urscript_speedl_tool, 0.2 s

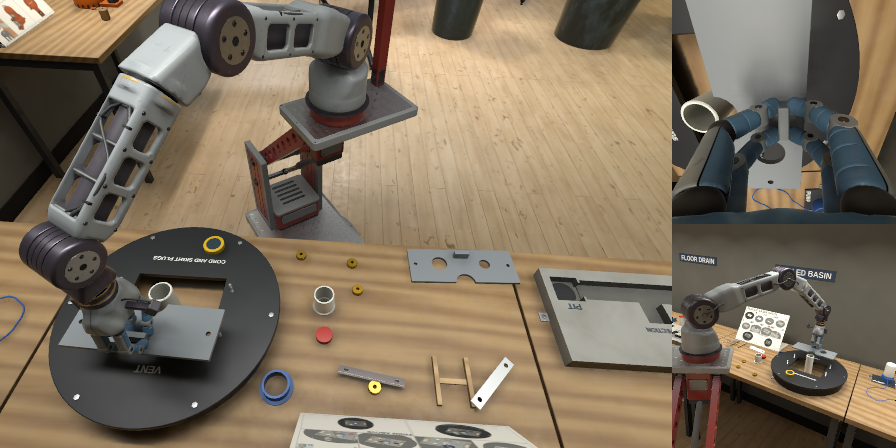R -351 675 305, 1 100 0, -8 0 -100, 5, tips 19 -10 146, 18 10 146, -18 10 146, -18 -11 146. Base. Camera 836, 2 75 66, 100 -3 0

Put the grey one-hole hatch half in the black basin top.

speedl(in_tool([-0.005, -0.051, 0.093, 0.03, -0.03, -0.11]), a=5)
rq_move(255)
set_thumb([0.000, 0.000, 0.000])
set_index([0.000, -0.005, -0.005])
set_middle([0.000, 0.000, 0.000])
set_ring([0.000, 0.000, 0.000])
set_base([0.000, 0.000, 0.00])
